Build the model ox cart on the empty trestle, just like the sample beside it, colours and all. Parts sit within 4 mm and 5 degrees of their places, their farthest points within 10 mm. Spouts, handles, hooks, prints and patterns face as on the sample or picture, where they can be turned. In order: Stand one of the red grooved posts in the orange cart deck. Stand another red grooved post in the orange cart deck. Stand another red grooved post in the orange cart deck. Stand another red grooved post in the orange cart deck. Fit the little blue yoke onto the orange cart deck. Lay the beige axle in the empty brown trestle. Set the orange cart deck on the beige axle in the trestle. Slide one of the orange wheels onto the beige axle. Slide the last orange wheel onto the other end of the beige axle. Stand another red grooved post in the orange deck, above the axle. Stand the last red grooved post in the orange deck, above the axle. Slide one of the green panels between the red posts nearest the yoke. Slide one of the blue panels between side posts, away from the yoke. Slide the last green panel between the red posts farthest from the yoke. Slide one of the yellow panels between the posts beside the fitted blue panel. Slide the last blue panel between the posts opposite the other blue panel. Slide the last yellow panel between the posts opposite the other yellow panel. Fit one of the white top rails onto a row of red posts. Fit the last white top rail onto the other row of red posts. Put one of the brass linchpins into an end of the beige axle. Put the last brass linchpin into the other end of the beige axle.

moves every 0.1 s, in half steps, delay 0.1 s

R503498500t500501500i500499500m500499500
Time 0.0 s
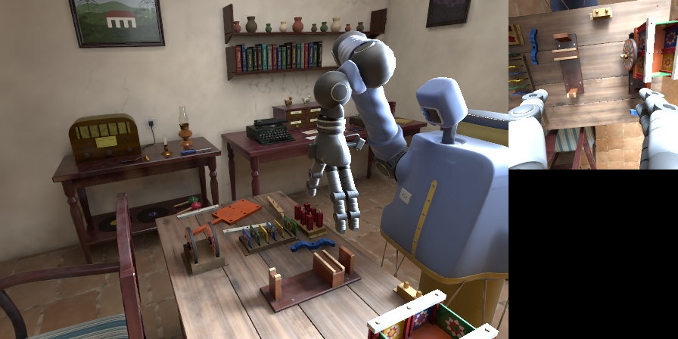C520 R539579406500600500524500403152t500408677i515590678m485590678e582494513

R503496500t500509500i500491500m500491500
R503490500t500512500i500488500m500488500
Rt500511499i500489499m500489499
R504494499t500508499i500490499m500490499
Rt500507500i500489500m500489500
Rt500506500i500488500m500488500
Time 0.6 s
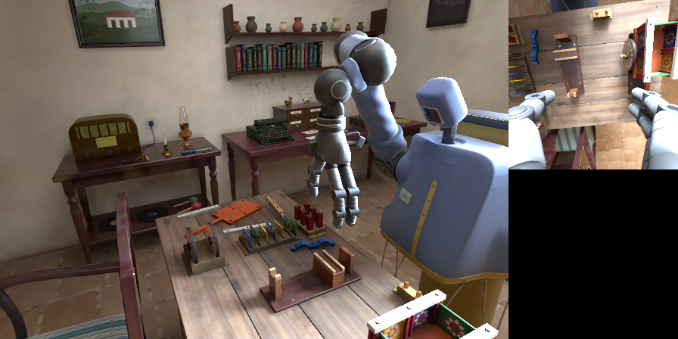C520 R539578406500600500524500403130t500422676i515575678m485575678e582493513

Rt500506500i500488500m500488500
Rt500507500i500488500m500488500
Rt500508500i500488500m500488500
R504496499t500508500i500488500m500488500
Rt500509500i500488500m500488500
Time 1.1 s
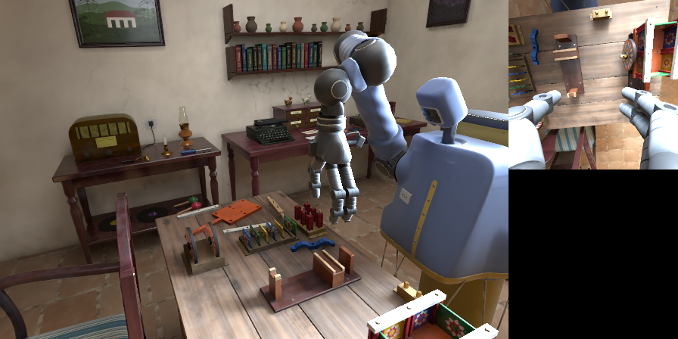C520 R539578406500600500524500403102t500433677i515557678m485557678e583493513

Rt500509500i500488500m500488500
Rt500510500i500488500m500488500
R503498500t500510500i500488500m500488500
Rt500510500i500488500m500488500
R503494500t500512500i500488500m500488500
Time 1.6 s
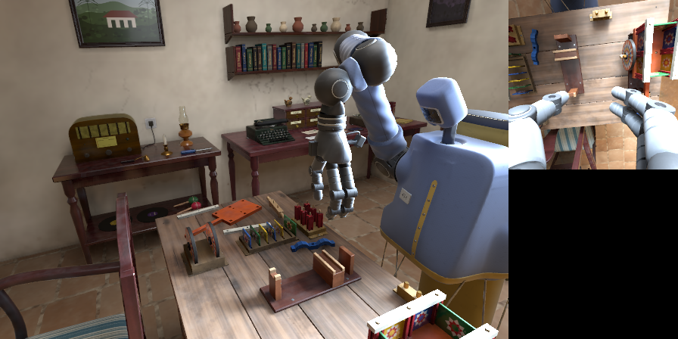C520 R539578406500600500524500403066t500448677i515537678m485537678e583493513

R503484500t500512500i500488500m500488500e499490496
R503474500t500512500i500489500m500489500e497476497
R503464500t500512500i500495500m500495500e494466497
R503456500t500512500i500496500m500496500e499462496
R501448499t500513500e504458493
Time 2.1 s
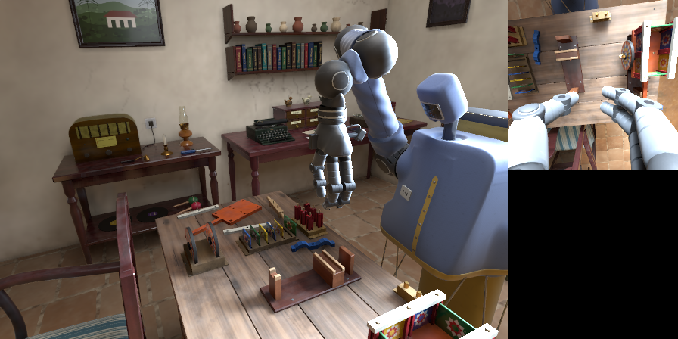C520 R539573406500600500524500403036t500465677i515523678m485523678e583488513

R504446499t500505498i500494498m500494498e504458493
R504452499t500512495i500489496m500489496e500460494
R503458500t500502500i500499500m500499500e497462497
R500458500t500508499i500497500m500497500e499462496
R501458499t500511497i500494498m500494498e497462497
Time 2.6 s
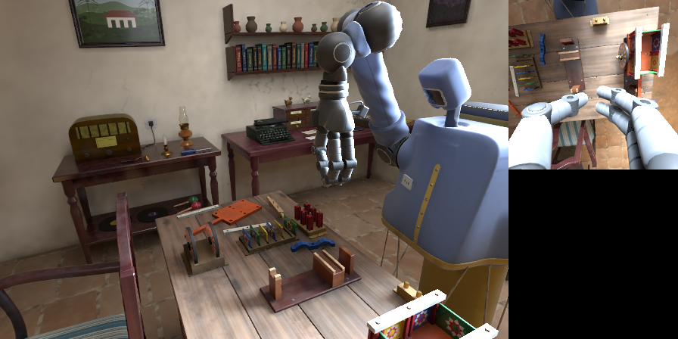C520 R539560406500600500524500403012t500480674i515515676m485515676e584477512

R503458500t500497501i500505501m500505501e496462496
R503454500t500493503i500507502m500507502e499460496
R503456500e497462497
R504456499e499462496
R503458500e496462496
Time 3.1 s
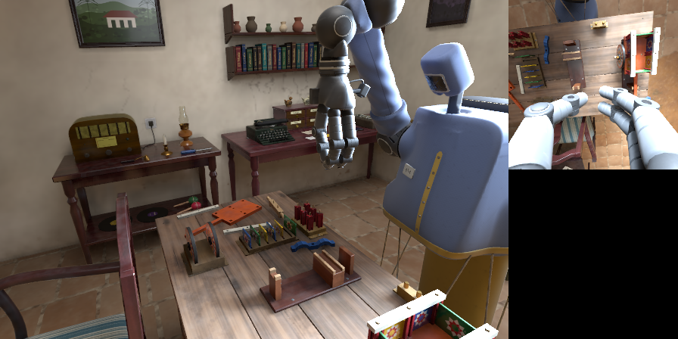C520 R539549406500600499524500403020t500478676i515520678m485520678e584465512

R503456500e497460497
R503458500e497462497
R503458500e496462496
R504458499e497462494
R504458499e497462497
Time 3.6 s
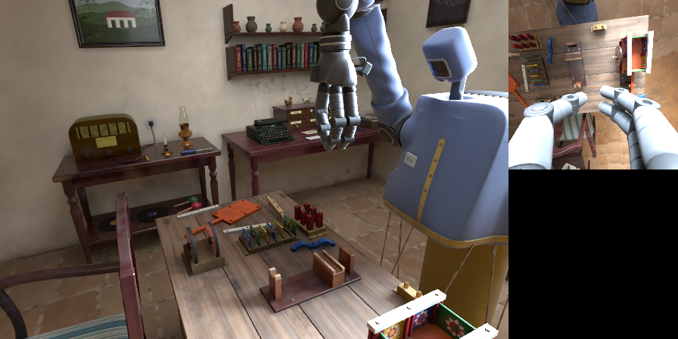C520 R539537406500600500524500403021t500477677i515521678m485521678e584452512

R503458500e497462497
R503456500e499462496
R503456500e497462494
R504460499e496464496
R503464500e492464497
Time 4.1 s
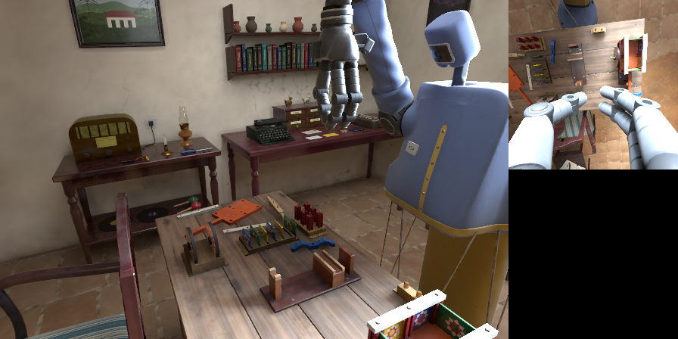C520 R539526406500600500524500403021t500477677i515521678m485521678e584441512

R503472500e489468500
R503482500e492480497
hold
hold
hold
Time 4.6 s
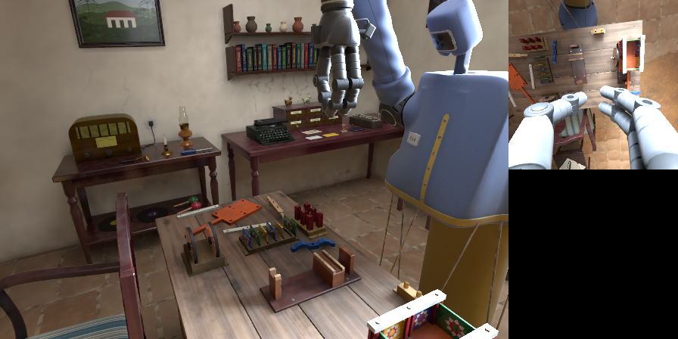C520 R539521406500600500524500403021t500477677i515521678m485521678e583436513

R504494499
R504486499e497492494
R504476499e496480496
R503466500e496470496
R503458500e499464496
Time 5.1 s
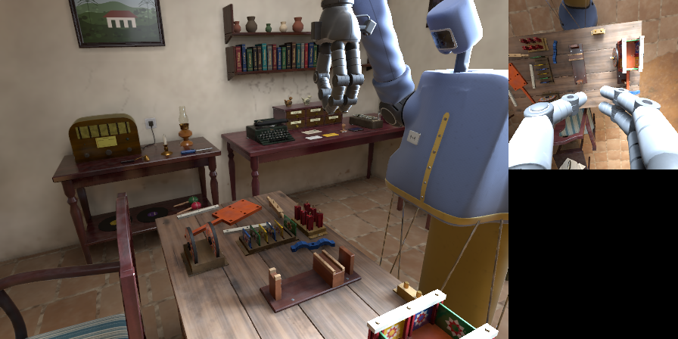C520 R539519406500600500524500403021t500477677i515521678m485521678e583434513

R503448500e503458494
R504444499e506456491
R504450499e501460493
R501456499e497462494
R501458499e497462494
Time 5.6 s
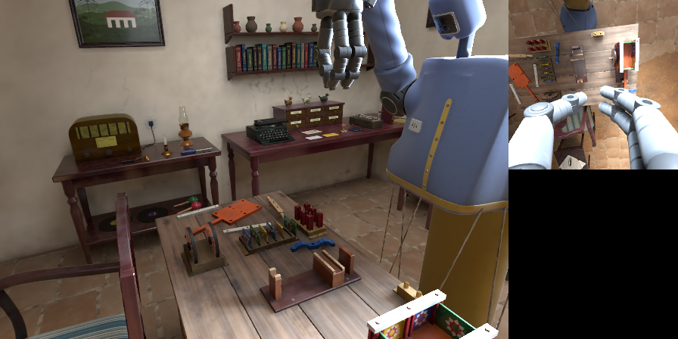C520 R539506406500600500524500403021t500477677i515521678m485521678e584422512

R503454500e499460496
R503454500e499460496
R503456500e497462497
R504456499e499462496
R504458499e497462494
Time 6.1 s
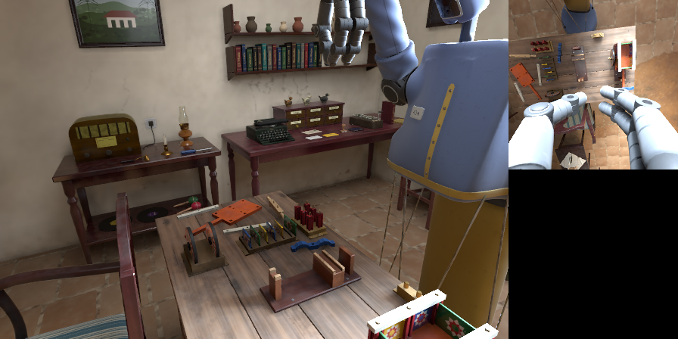C520 R539494406500600499524499403021t500477677i515521678m485521678e584409512

R504456499e499460496
R503456500e499460496
R503458500e496462496
R503456500e496462496
R503454500e497460494
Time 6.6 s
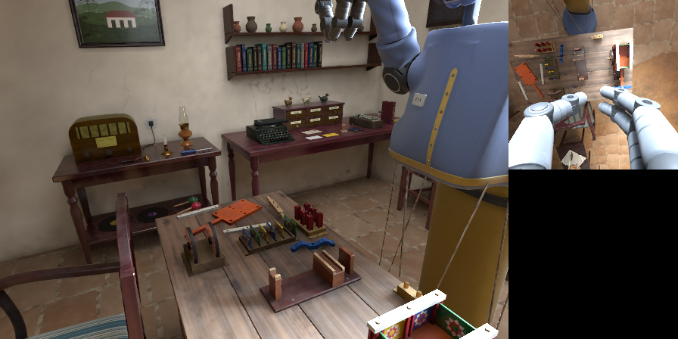C520 R539483406500600500524500403021t500477677i515521678m485521678e584398512

R504454499e499460496
R506456500e499460496
R506458500e496462496
R503456500e496462496
R501458499e496462496
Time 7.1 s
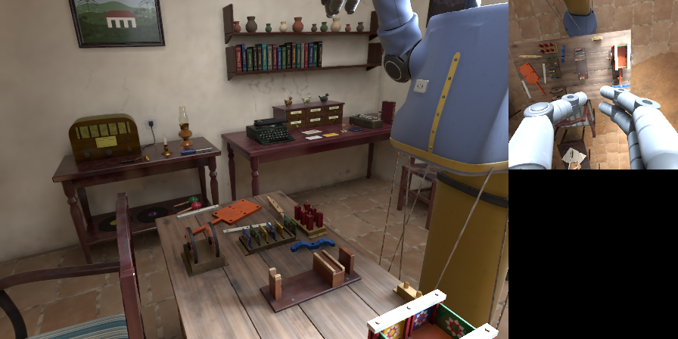C520 R539471406500600500524500403021t500477677i515521678m485521678e584386513

R504464499e492464497
R504474499e489472497
R503486500e492486497
hold
hold
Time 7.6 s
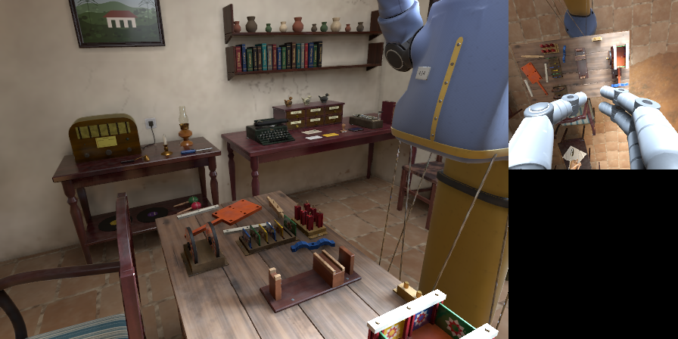C520 R539464406500600500524500403021t500477677i515521678m485521678e583379513

hold
hold
hold
B498499506
R504496499 B495497519
B490495533
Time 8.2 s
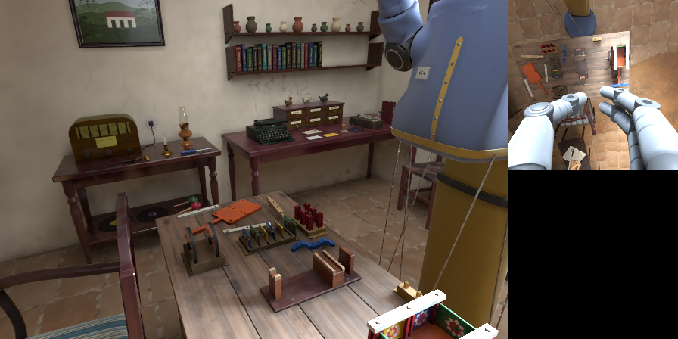C520 R540465404500600499525499403021t500477677i515521678m485521678e583380511

B486494546
B483492557
B482490565
B480489571
B479489574
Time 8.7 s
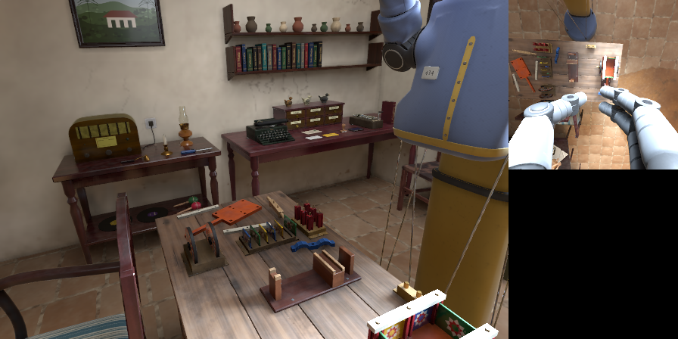C520 R567464387500600500541500409021t500477677i515521678m485521678e590379501

B478489574
B480490570
B481491565
B484492556
B487493545
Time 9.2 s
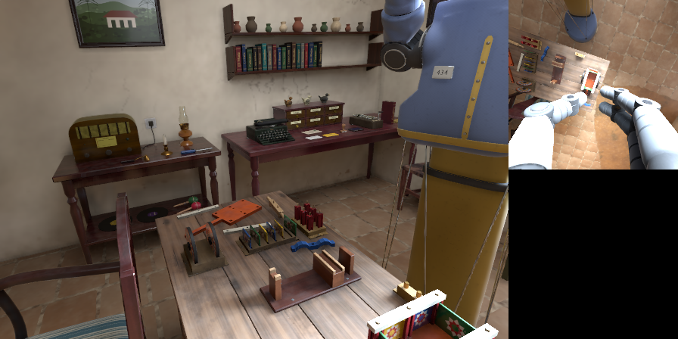C520 R610464370500600500564500423021t500477677i515521678m485521678e603379485

B491496531
B495498517
hold
hold
R503498503
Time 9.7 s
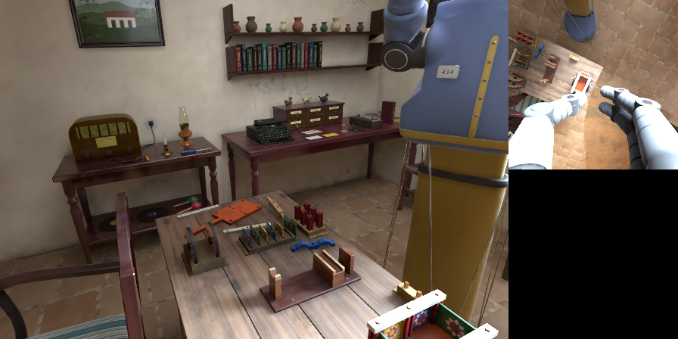C520 R628464366500600500571500430021t500477677i515521678m485521678e609380480

hold
hold
hold
hold
hold
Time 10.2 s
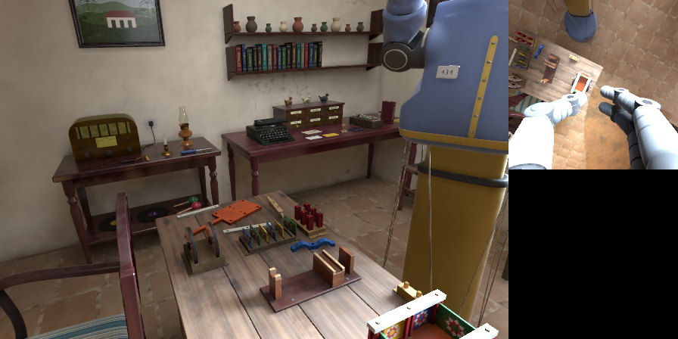C520 R628464366500600500571500430021t500477677i515521678m485521678e609379480

hold
hold
R501498501
R499500504
R494502506500498500500
